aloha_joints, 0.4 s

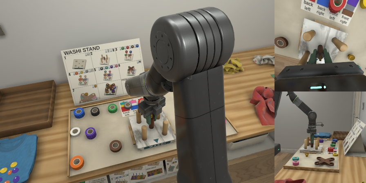R joints -9 34 97 0 49 167, 505 8 94, 0 0 -100, 39 -92 0, 22. Torso joints 428. Base. Camera 19 176 741, 72 -16 -68, -25 -97 -3
[-0.166, 0.599, 1.690, -0.001, 0.852, 2.910, 0.20, 0.428, 0.000, 0.000, 0.000]

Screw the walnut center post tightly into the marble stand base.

[-0.165, 0.604, 1.691, 0.000, 0.848, 2.788, 0.29, 0.428, 0.000, 0.000, 0.000]
